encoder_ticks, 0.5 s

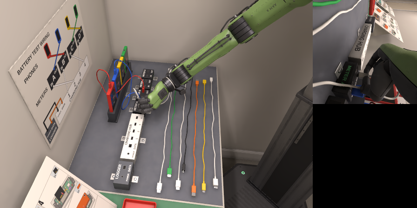R joints -13 36 57 24 -29, 411 -518 48, 61 -61 -50, 75 66 9, 1, tips 14 35 106, 18 58 110, 7 46 62, -10 43 56. Torso joints 894. Base. Camera 794 96 824, -42 -54 -73, -79 61 0
1900,2458,2693,2324,1724,1,14,35,106,18,58,110,7,46,62,-10,43,56,894,0,0,2048

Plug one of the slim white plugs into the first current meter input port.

1912,2450,2662,2338,1712,0,20,55,93,23,37,94,7,46,62,-10,43,56,893,0,0,2048
